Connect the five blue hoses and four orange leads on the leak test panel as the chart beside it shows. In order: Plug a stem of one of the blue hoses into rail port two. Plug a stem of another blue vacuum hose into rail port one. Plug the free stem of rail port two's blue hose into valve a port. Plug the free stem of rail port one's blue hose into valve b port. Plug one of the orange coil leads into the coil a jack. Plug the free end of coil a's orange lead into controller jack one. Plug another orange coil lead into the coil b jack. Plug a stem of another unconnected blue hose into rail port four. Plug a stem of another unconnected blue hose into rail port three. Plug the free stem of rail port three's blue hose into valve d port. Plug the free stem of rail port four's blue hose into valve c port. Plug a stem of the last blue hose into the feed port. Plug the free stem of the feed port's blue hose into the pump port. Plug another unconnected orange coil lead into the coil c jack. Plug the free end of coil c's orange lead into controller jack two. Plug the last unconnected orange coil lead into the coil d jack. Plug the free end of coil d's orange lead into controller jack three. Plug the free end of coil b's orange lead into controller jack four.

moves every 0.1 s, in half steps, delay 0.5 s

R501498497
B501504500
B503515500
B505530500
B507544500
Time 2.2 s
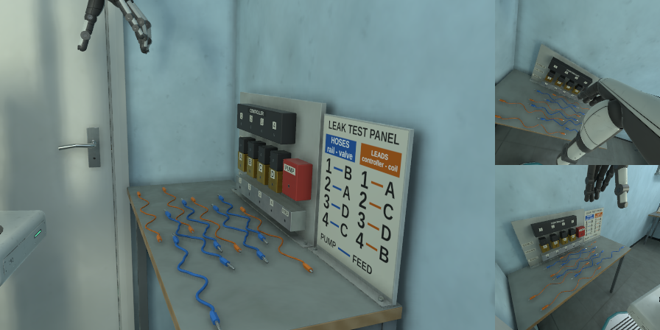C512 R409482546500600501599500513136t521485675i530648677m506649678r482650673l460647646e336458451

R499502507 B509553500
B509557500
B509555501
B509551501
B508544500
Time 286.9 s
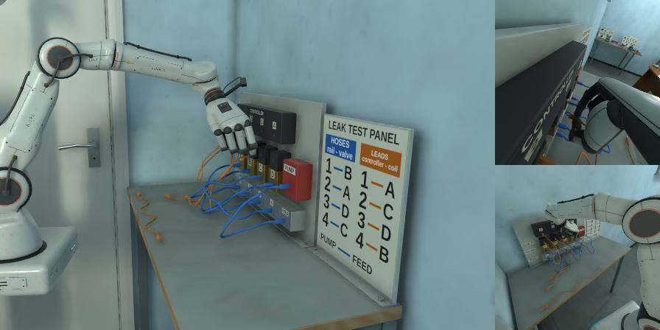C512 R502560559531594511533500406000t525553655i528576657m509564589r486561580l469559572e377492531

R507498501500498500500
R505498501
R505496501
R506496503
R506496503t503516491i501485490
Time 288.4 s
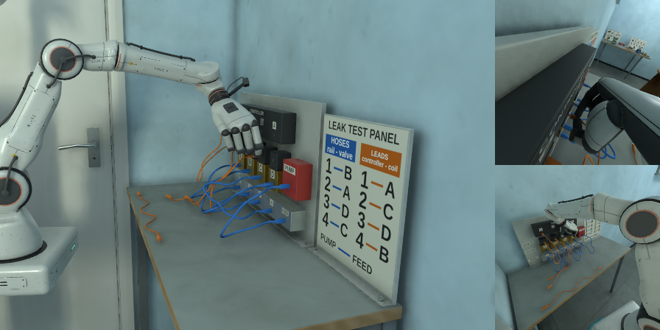C512 R506560561530594513540500408000t523553654i527576657m509564589r486561580l469559572e378493531

R504492502501508502500
R506492503t507524486i505478485m500500499r500501498l500500499
R508494502r500501499
R510494501t508526485i506476483
R512496500t508528483i506474481
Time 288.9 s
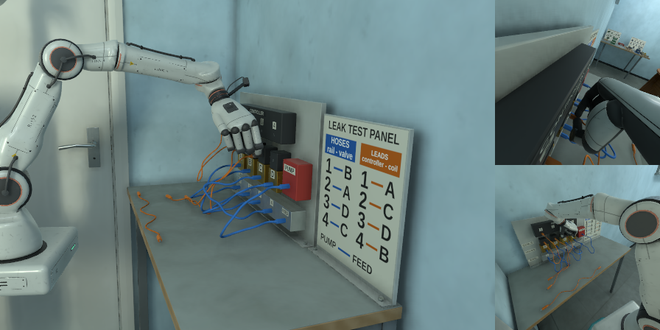C512 R506560561530595512538500407000t523553655i526576657m509564589r486561580l469559572e379493532

Rl501500501
hold
R504496500
hold
R503496498
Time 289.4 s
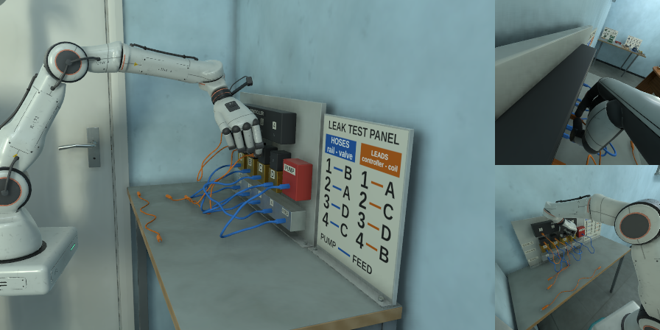C512 R507560562530595512536500407000t523554655i526576657m509564588r486561579l468559571e382495533

R501496497
R498496497
hold
R498496497
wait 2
R495496496
hold
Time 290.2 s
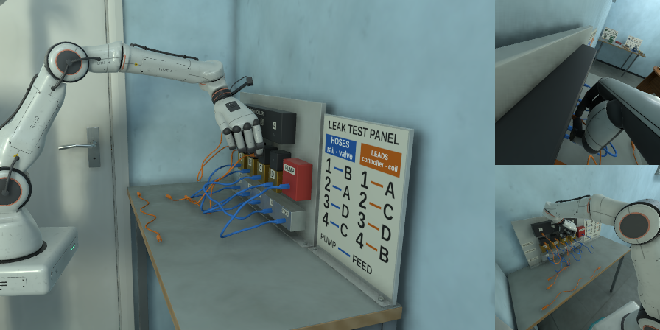C512 R507560562530595512536500407000t523554655i526576658m509564588r486562579l469559572e381494533

hold
R498496497
R501496497t506522488i504480487
Rt502508496i501493496
Rt500499500i500501500
Rt500499500
Rt501498500i500502500
Rt501498500i500503500
Rt500494500i499507500m500499503r500499502l500499502
Rt500489500i498512499m500499508
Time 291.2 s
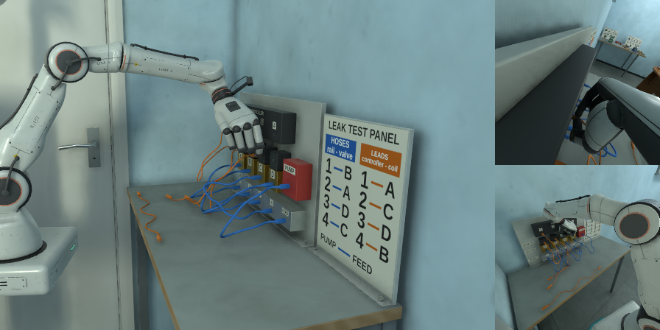C512 R507559562530595512536500407000t523553655i526576658m509564588r486562579l469559572e381494533

Rt501492500m500499508r500497508l501497507
Rt501497500i499505499m499500509r500498505l501499504
Rt501501500i500501500m499500508r500498509l501498507
Rm500499507r500499507l501499506
Rt500501500r500499506
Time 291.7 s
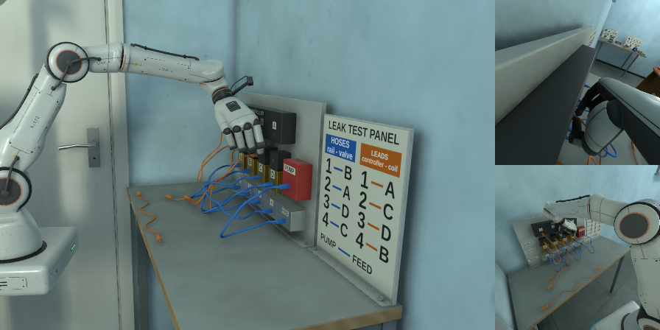C512 R507559562530595512536500407007t523546655i525585657m509563592r486561581l468559574e381495533

Rm500500502
Rl501500501
hold
Rm500500501
R496496498
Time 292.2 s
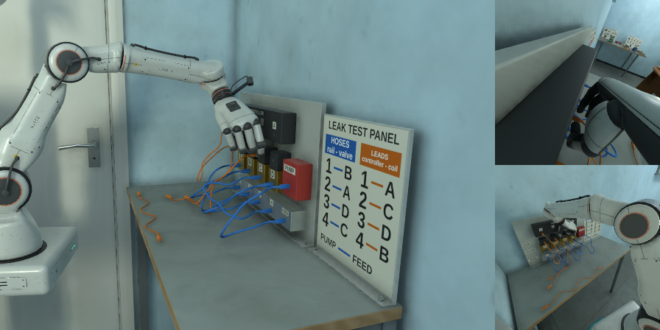C512 R507559562530595512536500407012t524543655i525591657m509562604r486558592l469556583e381495533

R484482493
R468466488499500498500
R442462480
R421470478500496500500
R407478495499484503500
R402482519498474504500
R405486536498468504500
R409486543499464503500
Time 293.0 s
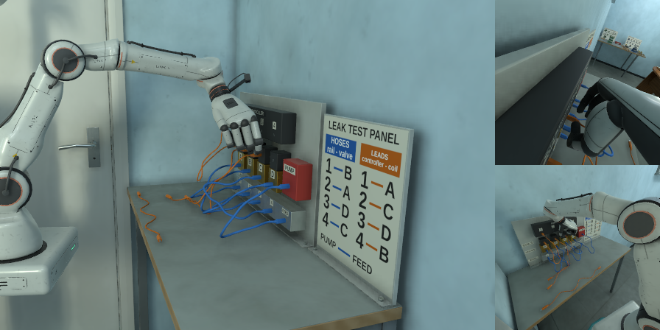C512 R503555560531594512536500407012t524543655i525591657m509561605r486557593l470555584e375491530

R409486547500460504500
R411488550499460505500
R411496553498458504500
R413504554499456503500
R419516551500454504500
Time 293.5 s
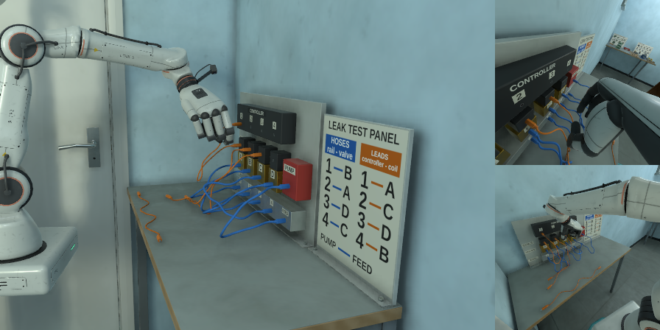C512 R480550563528595516552499414012t524543655i525591657m509561605r486557593l470555584e356485520

R419528551499452505500
R424544548499454503500
R429558545499454503500
R439570539500454504500
R448578534500456504500
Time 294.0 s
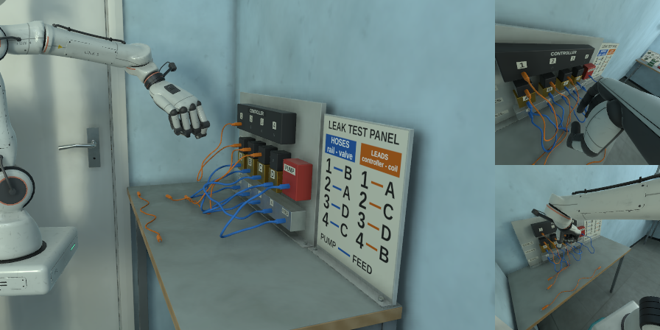C512 R453549579518596523583498444012t524543655i525591657m509561605r486557593l470555584e338485505

R454586533499458503500
R462590531500462500500
R471596530501464502500
R483594530501468502500
R506582527501478502500
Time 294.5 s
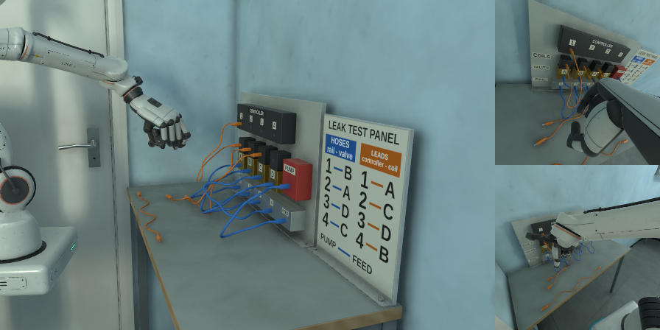C512 R434565592505597525599499484012t524543655i525591657m509561605r486557593l470555584e333486497

R524566521503488501500
R528544512
R523530508502500499500
R514512504
hold
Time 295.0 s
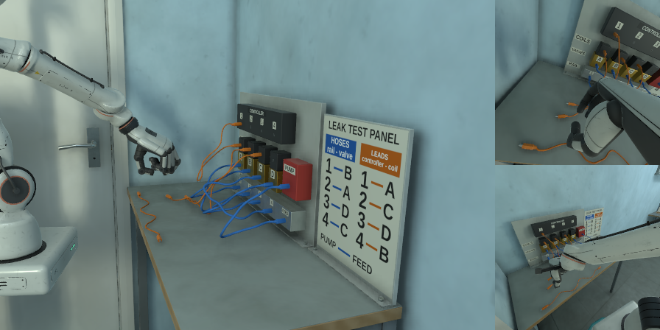C512 R425587600497597523599500515012t524543655i525591657m509561605r486557593l470555584e336485501

hold
R501498497
hold
hold
R501500497
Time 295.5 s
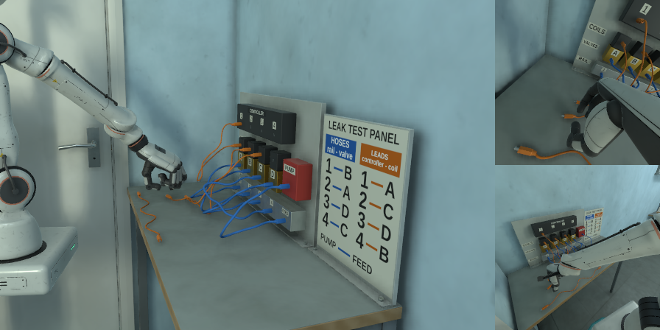C512 R431599604495597523598500520012t524543655i525591657m509561605r486557593l470555584e344484511

R503500498
hold
hold
hold
R504510507500496500500
R509524516500490500500
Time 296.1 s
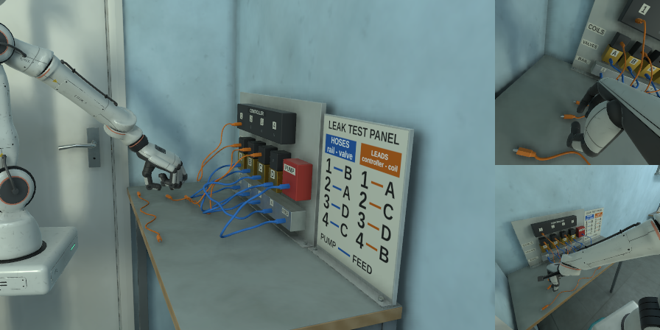C512 R431599604496597524598500520012t524543655i525591657m509561605r486557593l470555584e344484511

R510532517501490502500
R505532513501494502500
R503526505
R501516502
hold
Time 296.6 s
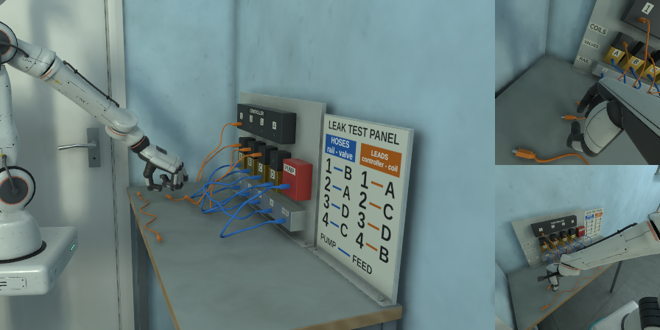C512 R432602606495597523597500524012t524543655i525591657m509561605r486557593l470555584e346484514

R499500498
hold
Rt500502500i500497500
Rt500505500i500495500
Ri501495500
